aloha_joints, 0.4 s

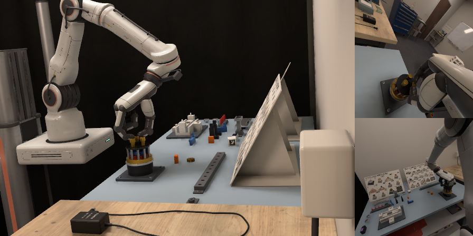R joints 16 18 107 -62 97 107, 453 -252 112, -3 -3 -100, -76 -65 5, 0, tips 23 51 154, 27 82 156, 9 61 92, -14 58 83, -30 58 75. Torso joints 506. Base. Camera 937 -1484 424, -26 95 -19, 96 25 -9
[0.281, 0.320, 1.862, -1.088, 1.691, 1.864, 0.00, 0.023, 0.051, 0.154, 0.027, 0.082, 0.156, 0.009, 0.061, 0.092, -0.014, 0.058, 0.083, -0.030, 0.058, 0.075, 0.506, 0.000, 0.000, 0.000]

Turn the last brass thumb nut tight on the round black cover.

[0.366, 0.482, 1.624, -1.017, 2.026, 2.001, 0.00, 0.026, 0.065, 0.147, 0.029, 0.068, 0.148, 0.009, 0.063, 0.089, -0.014, 0.059, 0.080, -0.031, 0.059, 0.072, 0.506, 0.000, 0.000, 0.000]
